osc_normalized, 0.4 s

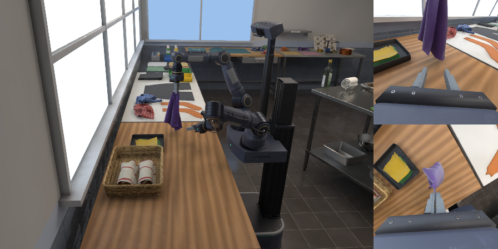R 521 -140 313, 0 -1 -100, -54 -84 0, 2. L 428 -62 85, 67 -64 -38, -69 -72 0, 43. Base. Camera 616 1813 905, -8 -92 -39, -100 8 2

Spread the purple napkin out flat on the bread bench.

[0.039, 0.009, -0.021, 0.003, 0.007, -0.022, 0.92, 0.022, -0.017, -0.012, 0.004, -0.001, 0.173, 0.22, 0.000, 0.000, 0.000]
